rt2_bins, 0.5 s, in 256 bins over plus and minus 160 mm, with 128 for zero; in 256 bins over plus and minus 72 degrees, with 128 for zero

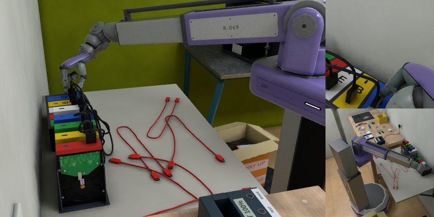R 481 -581 103, 21 34 -92, 97 -17 16, 0, tips 23 36 120, 15 67 123, 7 33 70, -8 28 64, -17 31 56. Base. Camera 912 567 604, -52 -74 -43, -82 57 2

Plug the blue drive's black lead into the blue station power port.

0 127 128 126 127 124 123 255 128 128 128 128 128 128 128 128 128 128 128 128 128 128 128 128 128 128
